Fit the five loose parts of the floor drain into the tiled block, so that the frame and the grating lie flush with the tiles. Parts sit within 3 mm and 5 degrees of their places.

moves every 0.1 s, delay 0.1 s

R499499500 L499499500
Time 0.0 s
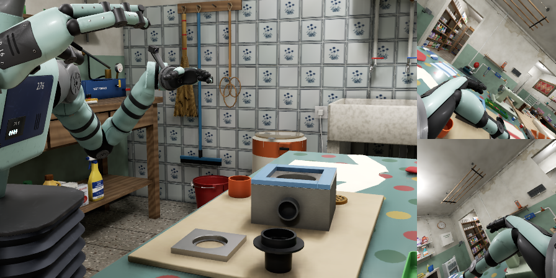C509 R473494378555503583576458451081t513490603i518589604m503590605e397565373 L487509536497507400400500503081t513510603i518411604m503411605e416559601

Lm500501500
Li498500500m500516499
Li496500500m500537488
Li496500500m501547468
Li497500500m502536463
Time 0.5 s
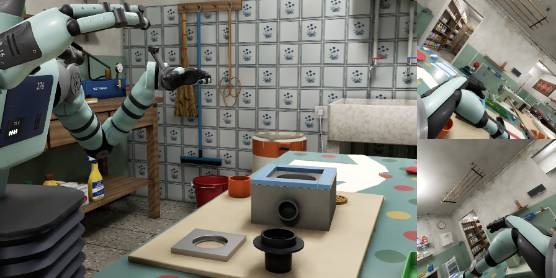C509 R473494378555503583576458451081t513490603i518589604m503590605e397565373 L487509536497507400400500503069t513510603i514411604m504447593e416559601

Lm501516473
Lm501504488
Lm500501494
Lm500500496
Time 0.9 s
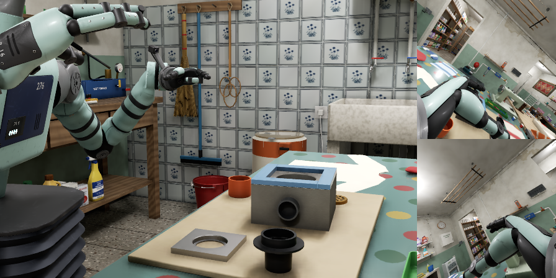C509 R473494378555503583576458451081t513490603i518589604m503590605e397565373 L487509536497507400400500503061t513511603i513411604m505463565e416559601

L501501500503502497500t500494501i500505501m500500497
L504506499507504493500t500489501i500511501
L507509498510506491500t500488501i500512501
L509511497512507490500t500488500i500513500
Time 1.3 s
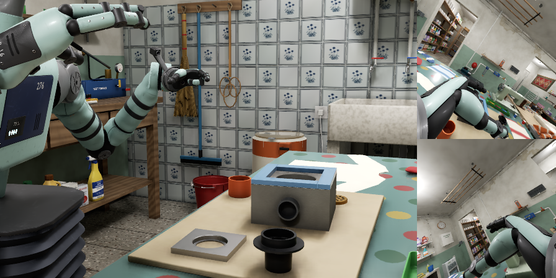C509 R473494378555503583576458451081t513490603i518589604m503590605e397565373 L488512536493516402401508509046t513501605i513422605m505463563e419559601

L509512497513507489500t500488500i500513500
L509511497513507488500t500488500i500512500
L508511497513507488500t500487500i500512500
L508512497513507489500t500490500i500512500e517498495
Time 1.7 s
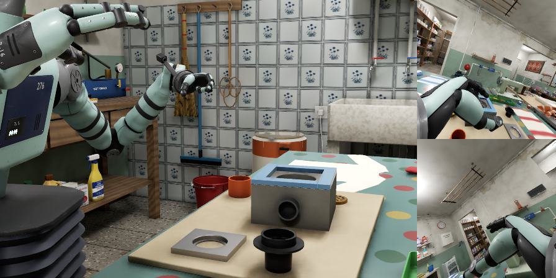C509 R473494378555503583576458451081t513490603i518589604m503590605e397565373 L493519534487537408405522523024t513487605i513436605m505463563e426558600

L508511497513508489500t500492500i500511500
L508511497513508489500t500491500i500505500
L508512497513507489500t500496500
L508512497513507489500t500491498i501511497m500500499
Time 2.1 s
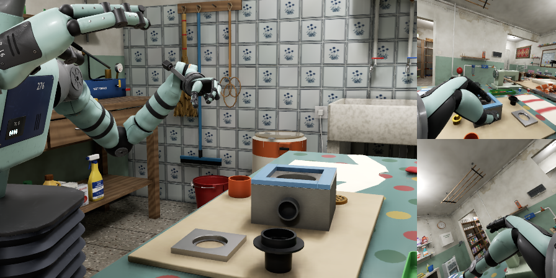C509 R473494378555503583576458451081t513490603i518589604m503590605e397565373 L497525533484557420414531539010t513477605i513445605m505463563e432556598

L508511496513507488500t500499500i500503500m501500500
L508511496513507488500t500495499i500505499m500500499
L508512496513507489500t501483494i502514494m500500498e514498493
L508512497512507489500t500498500i500501500m499500500
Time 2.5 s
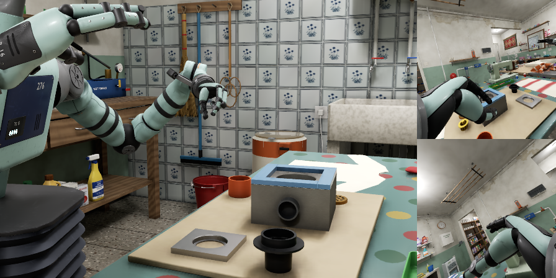C509 R473494378555503583576458451081t513490603i518589604m503590605e397565373 L500531532487573433424536554003t513473604i513452604m505463562e437555597

L507512497512507489500t500504501i499493502m500500501
L507512496513507489500
L507511496513508488500t500504501
L507512496513507488500
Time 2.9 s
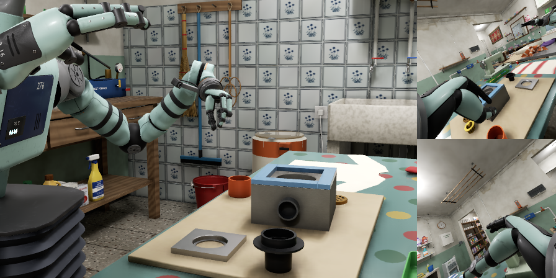C509 R473494378555503583576458451081t513490603i518589604m503590605e397565373 L505538531493586449437536569004t513473604i513449605m505463562e442554595

L507512496513507489500
L506512496513507489500e510502491
L506512497513507489500
L506512497512508489500
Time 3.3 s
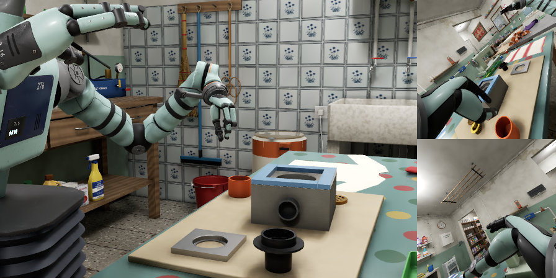C509 R473494377555503583576458451081t513490603i518589604m503590605e397565373 L509545530506595470453529583005t513474604i513448605m505463562e447554591

L506512496512508488500
L506514496513507488500
L506514496513507489500
R499498501 L506514496513507489500
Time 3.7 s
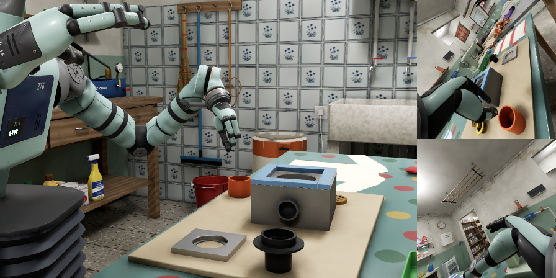C509 R473494377555503583576458451081t513490603i518589604m503590605e397565373 L512552528520597488468518593006t513474604i513448605m505463562e449555588

L506515497513507488500e502509487
L506515497512507489500e501510487
L505512497510506491500e501508490
L503508498508505493500
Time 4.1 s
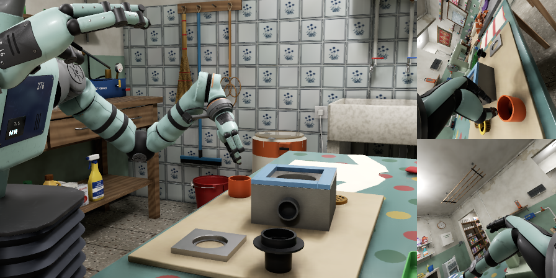C509 R473494378555503583576458451081t513490603i518589604m503590605e397565373 L516558527533594501479506597006t513474604i513448605m505463562e450558584

L501505499506504495500
L500502500503502497500
L500501500501500498500
hold
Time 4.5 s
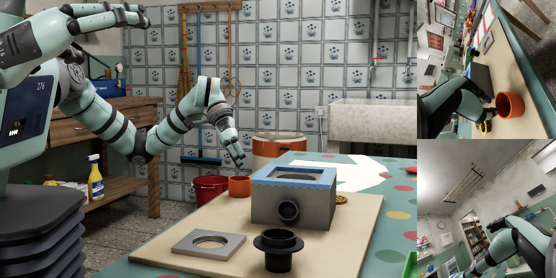C509 R473494378555503583576458451081t513490603i518589604m503590605e397565373 L517560527540592507483500599006t513474604i513448605m505463562e450560582

hold
L499498501
hold
hold
L498497501
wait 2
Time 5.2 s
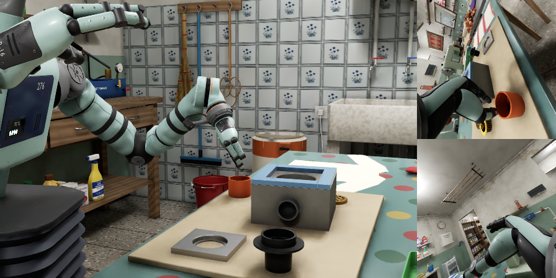C509 R473494378555503583576458451081t513490603i518589604m503590605e397565373 L517560527540591507483500599006t513474604i513448605m505463562e449560582

L499498501
hold
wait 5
L499504500500501500500
L499510500
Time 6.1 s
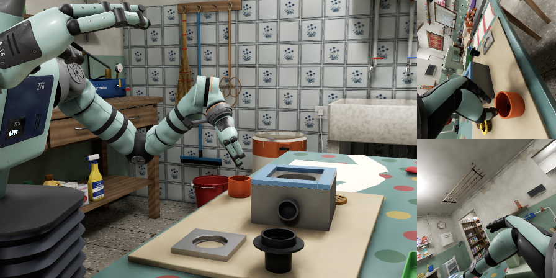C509 R473494378555503583576458451081t513490603i518589604m503590605e397565373 L517561527540591506484500599006t513474604i513448605m505463562e449560582

L499511500
L499511500501500500500
L499509500
L499507500t500503500i500496500e496507494
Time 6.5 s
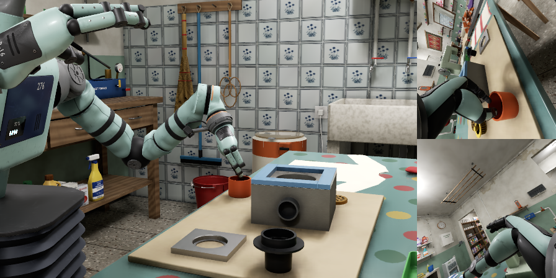C509 R473494378555503583576458451081t513490603i518589604m503590605e397565373 L517566527540591507484499599006t513474604i513448605m505463562e447563581

L499504500t500509500i500491500
L499501501t500511500i500489500
hold
Lt500508501i499492501
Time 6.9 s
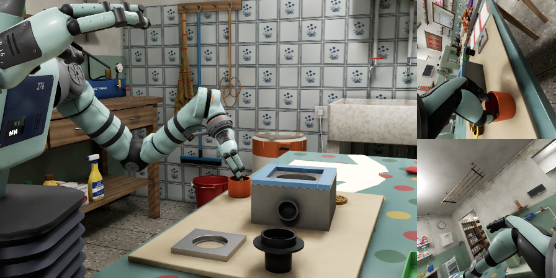C509 R472494378555503583576458451081t513490603i518589604m503590605e397565373 L517567527540591507484500599012t513478604i513443605m505463562e446564580

Lt500509501i499491501
Lt499511501i499490501
Lt499512501i499489501
Lt499514501i499488501
Lt499515501i499487501
Lt499516501i499485501
Lt499517501i499484501
Lt499518501i499483500
Lt499520501i499482500
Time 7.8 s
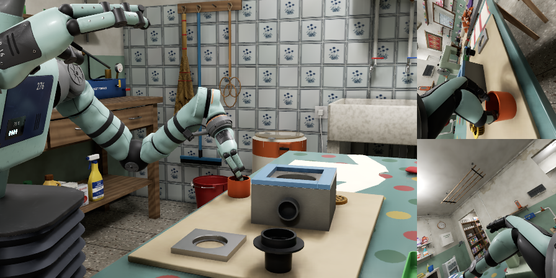C509 R472494378555503583576458451081t513490603i518589604m503590605e397565373 L517567527540591507484500599013t513478604i513442605m505463562e446564580

Lt499521501i499481500
Lt499522500i499479500
Lt500523500i499478500
Lt500524500i499476501
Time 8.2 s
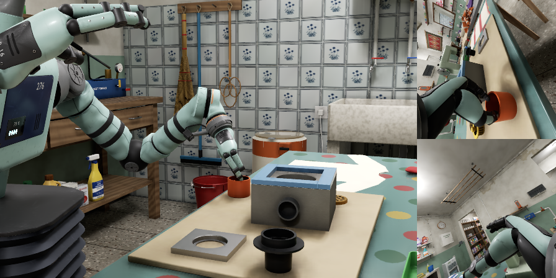C509 R472494378555503583576458451081t513490603i518589604m503590605e397565373 L517567527540591507484500599014t513480604i513443604m505463562e446564580

Lt500525500i499475500
Li499473500
Lt500527499i499472499
L500496500t500528499i499471499
L500489500t500529499i499470499
L501479498500502500500t499523500i498482501
